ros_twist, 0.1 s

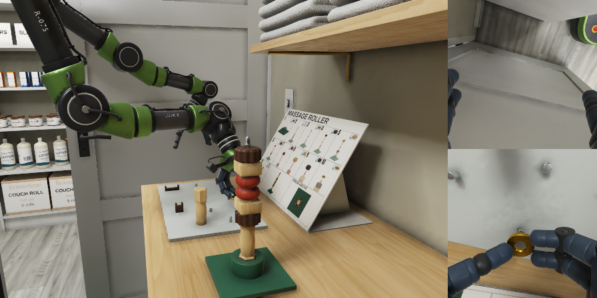R 568 -247 42, 9 7 -99, -22 97 5, 16, tips 0 -18 128, 12 15 130, -12 15 130. L 637 242 107, 0 0 -100, -100 0 0, 126, tips 0 75 145, 12 -74 147, -12 -74 147. Base. Camera 141 -995 378, 45 87 -22, 89 -46 -1

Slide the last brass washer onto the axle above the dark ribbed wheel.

right_twist: {linear: {x: -0.052, y: -0.123, z: 0.230}, angular: {x: 0.00, y: 0.00, z: 0.00}}
right_gripper: {position: 0.001}
right_thumb: {thumb_x: 0.000, thumb_y: 0.000, thumb_z: 0.000}
right_index: {index_x: 0.000, index_y: 0.000, index_z: 0.000}
right_middle: {middle_x: 0.000, middle_y: 0.000, middle_z: 0.000}
left_twist: {linear: {x: 0.000, y: 0.000, z: 0.000}, angular: {x: 0.00, y: 0.00, z: 0.00}}
left_gripper: {position: 0.126}
left_thumb: {thumb_x: 0.000, thumb_y: 0.000, thumb_z: 0.000}
left_index: {index_x: 0.000, index_y: 0.000, index_z: 0.000}
left_middle: {middle_x: 0.000, middle_y: 0.000, middle_z: 0.000}
cmd_vel: {linear: {x: 0.000, y: 0.000}, angular: {z: 0.00}}
